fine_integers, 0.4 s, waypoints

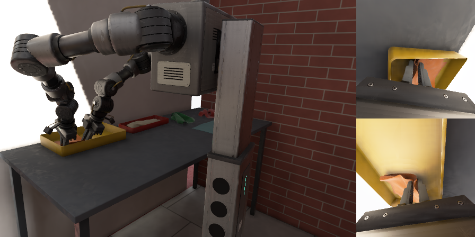R 583 66 29, 44 15 -88, -89 18 -42, 14. L 603 169 28, 39 -15 -91, 89 -18 41, 13. Base. Camera -341 856 448, 46 -85 -25, -88 -48 4
58314,6635,2895,-17489,20266,-2480,1358,60287,16935,2828,21406,17269,2993,1346,0,0,0

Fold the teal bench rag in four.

57153,6859,3884,-18134,21548,-164,1757,59208,17058,3788,22793,18483,1236,1750,1,0,5
